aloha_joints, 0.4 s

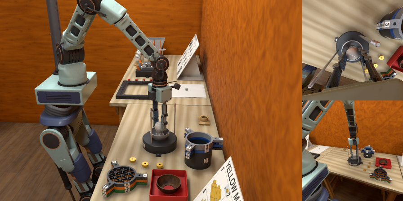R joints 52 43 41 114 -44 40 -23, 451 -148 110, 0 0 -100, 63 -78 0, 44. Torso joints 418. Base. Camera 505 -1315 718, -7 92 -39, 100 7 -1
[0.912, 0.743, 0.715, 1.984, -0.761, 0.699, -0.398, 0.32, 0.418, 0.000, 0.000, 0.000]

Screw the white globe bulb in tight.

[0.762, 0.676, 0.520, 1.984, -0.564, 0.624, 0.315, 0.28, 0.417, 0.000, 0.000, 0.000]
